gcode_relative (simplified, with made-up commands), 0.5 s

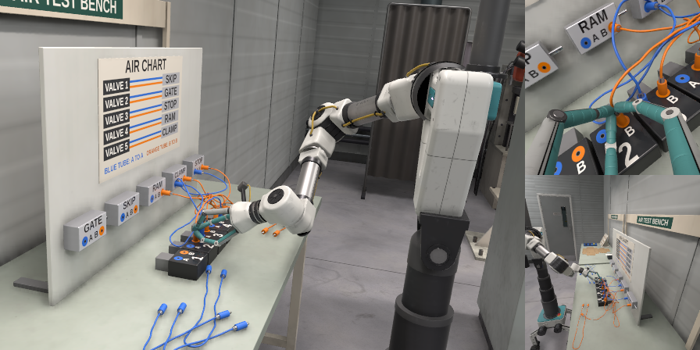R 598 -203 82, 85 -25 -46, -52 -46 -72, 1, tips 0 -4 200, 10 3 199, -7 2 198. Base. Camera 153 1034 607, 21 -94 -26, -97 -23 7

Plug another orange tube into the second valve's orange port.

G91 G1 X0.8 Y-0.5 Z8.9 A0.3 B0.2 C0.0 S0.0
